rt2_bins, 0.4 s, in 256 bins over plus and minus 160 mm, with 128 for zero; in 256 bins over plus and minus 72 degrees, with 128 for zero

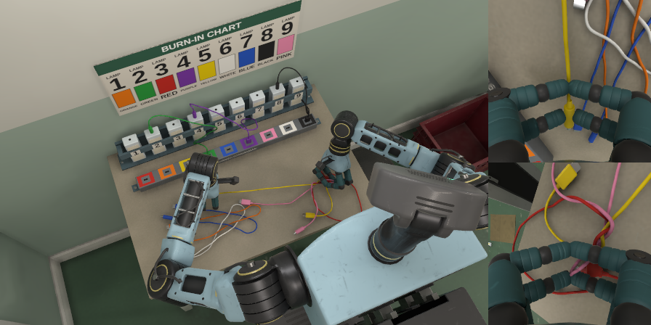R 336 -119 836, -44 27 -86, 87 38 -33, 0, tips 19 -4 109, 19 6 110, -19 7 110, -19 -5 109. L 445 239 845, 0 0 -100, -94 33 0, 0, tips 19 5 108, 19 -7 109, -19 -11 108, -19 11 108. Base. Camera -32 303 2125, 39 -14 -91, -37 -93 -1

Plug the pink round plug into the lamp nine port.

0 128 128 128 128 128 128 255 128 128 128 128 128 128 128 128 128 128 128 128 128 128 128 128 128 128 255 128 128 128 128 128 128 128 128 128 128 128 128 128 128 128
